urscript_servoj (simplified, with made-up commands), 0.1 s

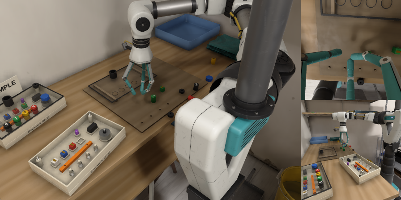R joints 106 53 -102 111 -84 85 -8, 461 -176 88, 0 1 -100, -43 -90 -1, 15, tips 0 -29 200, 6 3 200, -6 3 200. Torso joints 318. Base. Camera -127 376 711, 54 -55 -64, -71 -70 0
servoj([1.8506, 0.9253, -1.7828, 1.9329, -1.4621, 1.4810, -0.1360])
rq_move(232)
set_thumb([0.000, -0.029, 0.200])
set_index([0.006, 0.003, 0.200])
set_middle([-0.006, 0.003, 0.200])
set_torso([0.318])
set_base([0.000, 0.000, 0.0000])

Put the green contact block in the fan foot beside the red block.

servoj([1.8501, 1.0839, -1.7864, 1.9046, -1.4869, 1.5168, -0.5359])
rq_move(233)
set_thumb([0.000, -0.030, 0.200])
set_index([0.005, 0.003, 0.200])
set_middle([-0.006, 0.002, 0.200])
